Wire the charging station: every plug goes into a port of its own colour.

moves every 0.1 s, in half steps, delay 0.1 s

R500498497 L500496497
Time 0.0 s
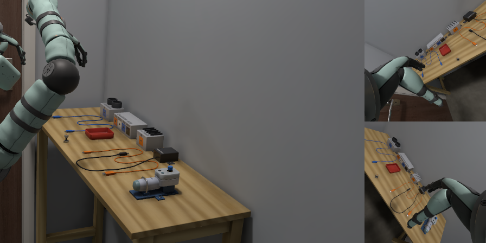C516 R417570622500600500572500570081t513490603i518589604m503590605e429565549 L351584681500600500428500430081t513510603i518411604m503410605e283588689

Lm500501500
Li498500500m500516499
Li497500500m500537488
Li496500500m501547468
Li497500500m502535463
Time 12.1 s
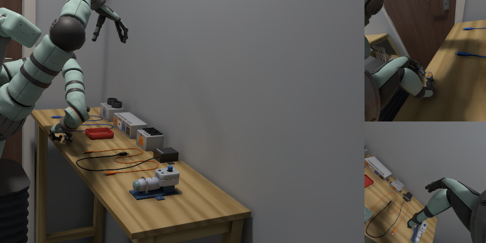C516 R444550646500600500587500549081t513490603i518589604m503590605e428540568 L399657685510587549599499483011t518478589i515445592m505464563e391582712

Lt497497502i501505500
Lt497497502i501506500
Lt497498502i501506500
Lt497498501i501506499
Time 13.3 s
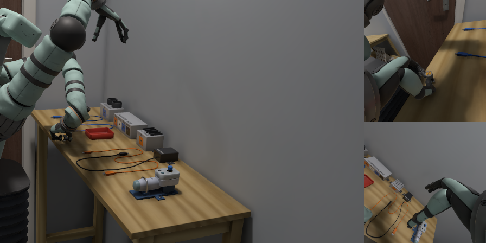C516 R444550646500600500587500549081t513490603i518589604m503590605e428540568 L399656685510587549598499483004t518475589i516453593m505464562e391581712

L505472489t497509502i498488499
L507474487t497508502
L505482489t498504501
L503490492t499499500
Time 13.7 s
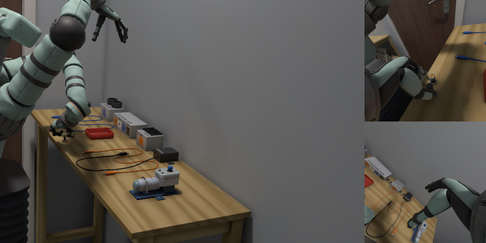C516 R444550646500600500587500549081t513490603i518589604m503590605e428540568 L400651684509587549599499483017t516483591i514443592m505464562e391578710

L502494497
L501496498t499498500
hold
hold
hold
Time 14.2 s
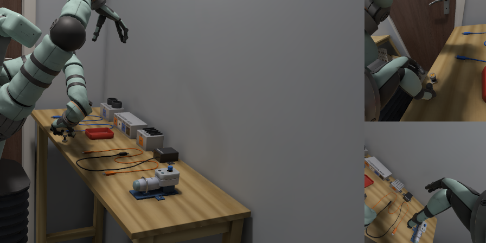C516 R444550646500600500587500549081t513490603i518589604m503590605e428540568 L401650682509587549599499483017t514481591i514440592m505464562e391577709

L496502505500502500500
L497508510500506500500
L498514516500512500500
L500518517500514500500
L501520513500510500500
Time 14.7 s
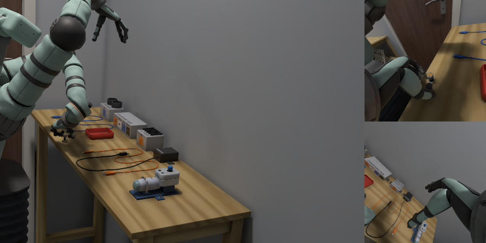C516 R444550646500600500587500549081t513490603i518589604m503590605e428540568 L401652685512587549598499478017t514481591i514440592m505464562e391577710

L498520506500506500500
L498514503
L497508500
hold
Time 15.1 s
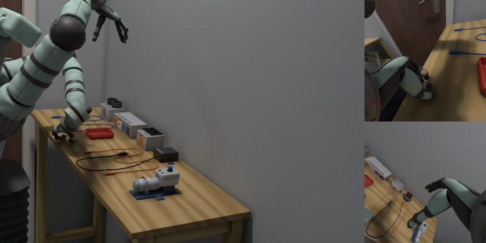C516 R444550646500600500587500549081t513490603i518589604m503590605e428540568 L401657686514587548596500473017t514481591i514440592m505464562e392579710

hold
hold
L493500500
L489502502
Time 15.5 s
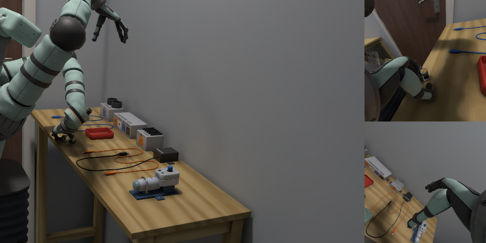C516 R444550646500600500587500549081t513490603i518589604m503590605e428540568 L401657686514587548596499473017t514481591i514440592m505464562e392580710

L489506502
L489512502i500499500
L490516503
L495518504t497499500i499497502
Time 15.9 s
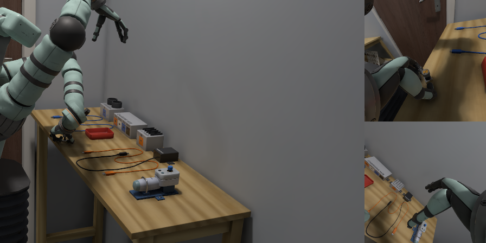C516 R444550646500600500587500549081t513490603i518589604m503590605e428540568 L400658686514586548596499473016t517482590i515443590m505464562e392581711

L496518505i498496503
Lt495499501i498495503
Lt494499501i497494504
Lt493499501
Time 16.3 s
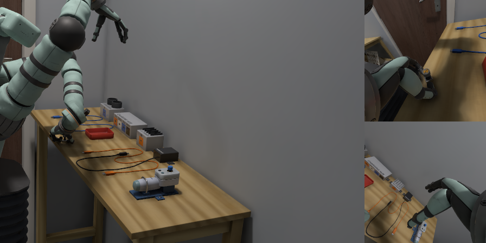C516 R444550646500600500587500549081t513490603i518589604m503590605e428540568 L399658686514587548596499473016t517481590i515443589m505464562e392581711

L496516505t495497501i498499503
L502508504t497495501i499502503
L508500503
L506500502i500503502
Lt499497500i500504501
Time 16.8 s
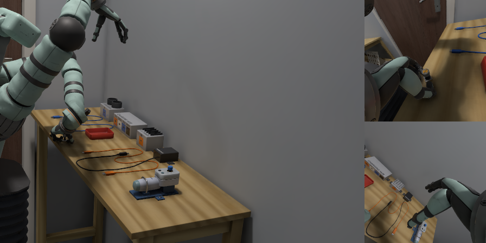C516 R444550646500600500587500549081t513490603i518589604m503590605e428540568 L400658686514587548596500473012t516478590i515443591m505464562e392580710

Lt499497500i500504500
L499502502i500505500
Lt499497500
Li500504500
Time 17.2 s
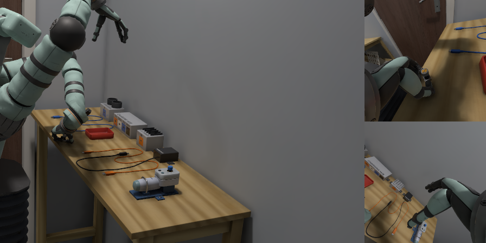C516 R444550646500600500587500549081t513490603i518589604m503590605e428540568 L401658686514587548596500473007t515475590i515447591m505464562e392580710

Lt499501500i500501500
Lt500498499i501503499m500500499
Lt500495497i501505497m500500497
Lt500494497i501506497
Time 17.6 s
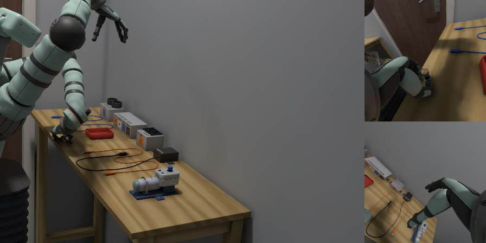C516 R444550646500600500587500549081t513490603i518589604m503590605e428540568 L401658686514587548596499473006t515475590i515449591m505464562e392580710

L499502502t500493498i501507498m500500497
Lm500500497
L499500502
L499492502m500500497
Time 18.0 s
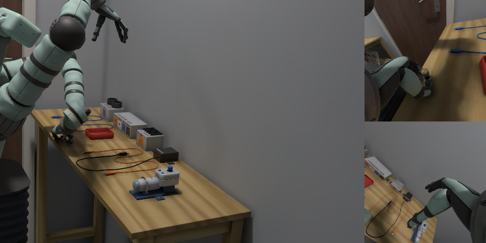C516 R444550646500600500587500549081t513490603i518589604m503590605e428540568 L401658686514587548596500473005t515474590i515450591m505464558e392580710

L499480502
L499458502t500496498i500504497m500500497
L497442500t500498499i500503498
L505438504498504499500m500499499
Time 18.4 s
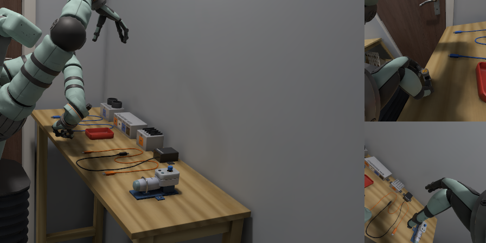C516 R445550646500600500587500549081t513490603i518589604m503590605e428540568 L401652687514587548596499473005t515474590i515449591m505464555e390577710

L518442513497508500500
L541452532496518499500
L561464549495526496500
L576472559495532496500t501496499i501504498
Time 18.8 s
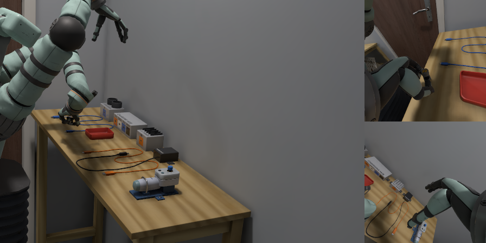C516 R444550646500600500587500549081t513490603i518589604m503590605e428540568 L408640692519588543593498463006t515474590i515449591m505463554e385566710

L585480564495538496500m500500499
L586484565496540495500t501495498i501505497
L588488566499538494500t501494498i501506497
L588492566502538497500t500493497i501507497
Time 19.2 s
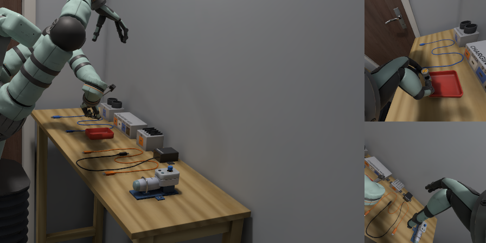C516 R444550646500600500587500549081t513490603i518589604m503590605e428540568 L427636705532589533579494440005t515474590i515450591m505463553e380561711

L588494566504540498500
L591498566505540496500t500492497
L588504566508540496500
L580510560510536497500
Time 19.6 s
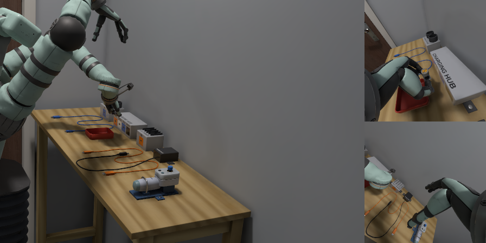C516 R444550646500600500587500549081t513490603i518589604m503590605e428540568 L446636718540588525562494421005t515474590i515450591m505463553e382564713

L571518551508530499500
L549526535507522497500
L524528518504512498500
L508520506501506498500
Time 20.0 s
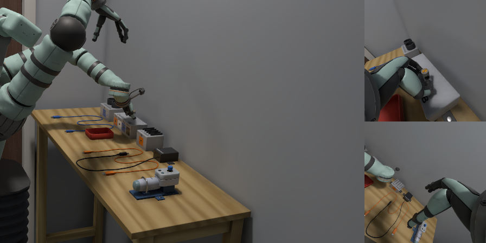C516 R444550646500600500587500549081t513490603i518589604m503590605e428540568 L461640729545587520543499410005t515474590i515449592m505463553e386571714

L500510500t501495498i501506497m500499499
L498502499t501497499i501504498
L498502499501500498500m501500500
Lt501495499i501505498m500500501
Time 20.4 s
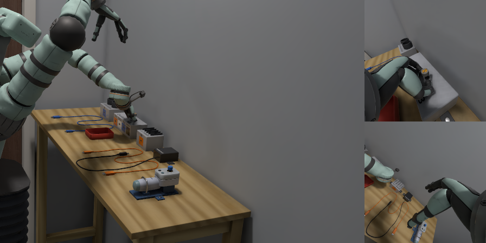C516 R444550646500600500587500549081t513490603i518589604m503590605e428540568 L462643730546587520540499408006t515474590i515450591m505462552e386574715

Lt500494498i501506497
Lt500495498i501505498
L497500500t500499499i500502499m500500499
L494496501t500501500i500499500
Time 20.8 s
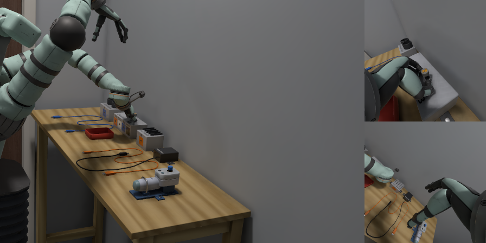C516 R444550646500600500587500549081t513490603i518589604m503590605e428540568 L462643730546586520540500408006t516474590i515450591m505462553e386574715

Lt500501500i500498500
Lt500502500i500498500
L497496500t500503500i500497500
Lt499506501i499493500m500501502
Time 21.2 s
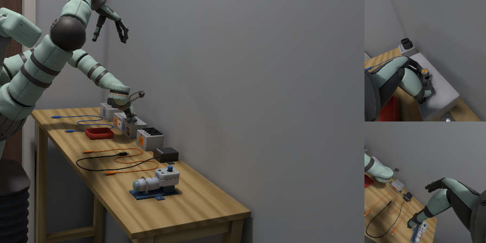C516 R444550646500600500587500549081t513490603i518589604m503590605e428540568 L462643730546586520540500408009t516476590i515448591m505462552e386573715

L497494500t498510501i498489500m500501505
L498490499t498507501m500502506
L498478499t499503499m500501506
L497468500m500500505
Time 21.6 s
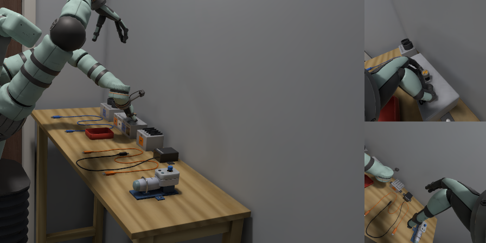C516 R444550646500600500587500549081t513490603i518589604m503590605e428540568 L462641730546586520540499408022t514485591i514437591m505464558e386573715

L496458499
L496452499
L498458499m500500501
L498468499
